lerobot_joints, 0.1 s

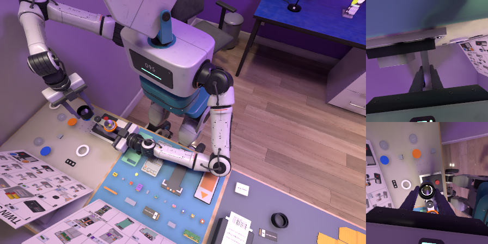R joints 126 46 -113 115 -66 84 162, 391 -191 176, 0 0 -100, -99 16 0, 53. L joints 41 33 -77 109 -60 10 -73, 382 -140 85, 16 -98 -8, 99 16 0, 20. Torso joints 303. Base. Camera 496 387 826, -41 -27 -87, -58 81 2
{"right_j1.pos": 126.1, "right_j2.pos": 45.8, "right_j3.pos": -112.7, "right_j4.pos": 115.0, "right_j5.pos": -65.6, "right_j6.pos": 83.9, "right_j7.pos": 161.9, "right_grip.pos": 41, "left_j1.pos": 41.4, "left_j2.pos": 32.8, "left_j3.pos": -76.5, "left_j4.pos": 108.7, "left_j5.pos": -60.4, "left_j6.pos": 9.9, "left_j7.pos": -72.6, "left_grip.pos": 15, "t1.pos": 303.1, "forward.pos": 0.0, "left.pos": 0.0, "turn_left.pos": 0.0}

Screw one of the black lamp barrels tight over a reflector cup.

{"right_j1.pos": 126.1, "right_j2.pos": 46.0, "right_j3.pos": -112.8, "right_j4.pos": 114.9, "right_j5.pos": -65.8, "right_j6.pos": 83.9, "right_j7.pos": 161.7, "right_grip.pos": 53, "left_j1.pos": 41.4, "left_j2.pos": 32.8, "left_j3.pos": -76.8, "left_j4.pos": 108.2, "left_j5.pos": -60.4, "left_j6.pos": 10.2, "left_j7.pos": -72.6, "left_grip.pos": 11, "t1.pos": 302.8, "forward.pos": 0.0, "left.pos": 0.0, "turn_left.pos": 0.0}
